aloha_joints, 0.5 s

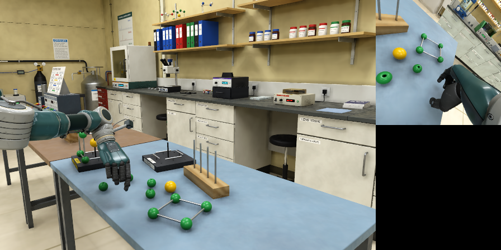R joints 38 79 -53 120 -136 103 -58, 407 -418 57, 0 -1 -100, 10 -99 1, 30, tips 15 16 124, 15 78 125, 6 44 74, -10 40 66, -21 39 60. Torso joints 705. Base. Camera 102 -1274 421, 54 82 -20, 83 -55 -2
[0.667, 1.374, -0.918, 2.095, -2.382, 1.800, -1.019, 0.31, 0.015, 0.016, 0.124, 0.015, 0.078, 0.125, 0.006, 0.044, 0.074, -0.010, 0.040, 0.066, -0.021, 0.039, 0.060, 0.705, 0.000, 0.000, 0.000]

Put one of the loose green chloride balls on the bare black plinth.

[0.724, 1.314, -0.911, 1.913, -2.433, 1.673, -1.279, 0.31, 0.014, 0.016, 0.124, 0.015, 0.078, 0.125, 0.006, 0.044, 0.075, -0.010, 0.039, 0.066, -0.021, 0.039, 0.060, 0.705, 0.000, 0.000, 0.000]
